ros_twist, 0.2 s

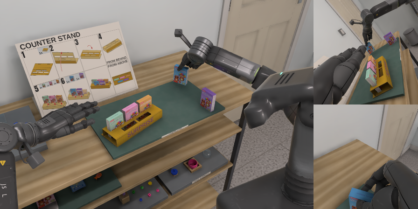R 791 -127 117, 45 31 -84, 58 -82 1, 4, tips 15 33 124, 16 61 126, 6 44 68, -10 40 60, -21 40 55. L 496 357 149, 23 -43 -87, -41 77 -49, 30, tips 55 -104 75, 27 -143 97, 4 -153 102, -17 -142 101, -40 -121 88. Base. Camera -110 377 697, 73 -32 -60, -40 -92 0

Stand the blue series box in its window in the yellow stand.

right_twist: {linear: {x: -0.138, y: 0.139, z: 0.067}, angular: {x: 0.04, y: -0.14, z: 0.69}}
right_gripper: {position: 0.000}
right_thumb: {thumb_x: 0.000, thumb_y: 0.000, thumb_z: 0.000}
right_index: {index_x: 0.000, index_y: 0.000, index_z: 0.000}
right_middle: {middle_x: 0.000, middle_y: 0.001, middle_z: -0.010}
right_ring: {ring_x: 0.000, ring_y: 0.000, ring_z: -0.009}
right_little: {little_x: -0.001, little_y: 0.005, little_z: -0.006}
left_twist: {linear: {x: 0.000, y: 0.000, z: 0.000}, angular: {x: 0.00, y: 0.00, z: 0.00}}
left_gripper: {position: 0.030}
left_thumb: {thumb_x: 0.000, thumb_y: 0.000, thumb_z: 0.000}
left_index: {index_x: 0.000, index_y: 0.000, index_z: 0.000}
left_middle: {middle_x: 0.000, middle_y: 0.000, middle_z: 0.000}
left_ring: {ring_x: 0.003, ring_y: 0.020, ring_z: 0.020}
left_little: {little_x: 0.000, little_y: 0.000, little_z: 0.000}
cmd_vel: {linear: {x: 0.000, y: 0.000}, angular: {z: 0.00}}
